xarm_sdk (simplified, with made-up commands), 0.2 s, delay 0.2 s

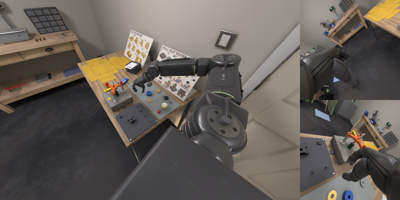R 483 -374 132, 1 0 -100, 90 43 1, 32, tips 13 17 105, 20 61 105, 6 62 105, -8 34 55, -18 33 50. L 501 201 342, 0 0 -100, -100 0 0, 81, tips 13 10 103, 18 -89 104, 3 -90 105, -11 -90 102, -24 -88 86. Base. Head -48 49. Camera 105 -59 593, 44 -49 -75, -74 -67 0
right.set_servo_cartesian([482.6, -373.5, 132.3, 179.5, 0.5, 115.6])
right.set_gripper_position(333)
right.move_thumb(12.9, 17.3, 104.7)
right.move_index(20.4, 61.4, 104.9)
right.move_middle(5.7, 61.6, 105.1)
right.move_ring(-8.0, 33.8, 55.1)
right.move_little(-18.1, 32.7, 50.1)
left.set_servo_cartesian([501.1, 201.2, 342.4, 179.9, 0.0, -89.9])
left.set_gripper_position(850)
left.move_thumb(12.6, 10.3, 103.3)
left.move_index(17.7, -89.0, 104.3)
left.move_middle(3.3, -89.5, 105.2)
left.move_ring(-10.5, -90.1, 102.1)
left.move_little(-23.7, -87.9, 85.7)
base.move(0.0, 0.0, 0.0)
head.move(-48.0, 48.5)

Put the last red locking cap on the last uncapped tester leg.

right.set_servo_cartesian([379.3, -394.3, 91.8, 179.8, -0.2, 125.3])
right.set_gripper_position(334)
right.move_thumb(13.2, 16.9, 104.8)
right.move_index(20.4, 61.5, 104.9)
right.move_middle(5.7, 61.7, 105.0)
right.move_ring(-8.0, 33.8, 55.2)
right.move_little(-17.8, 32.7, 49.6)
left.set_servo_cartesian([501.3, 201.1, 341.9, 179.8, 0.0, -89.9])
base.move(-0.1, 0.0, 0.0)
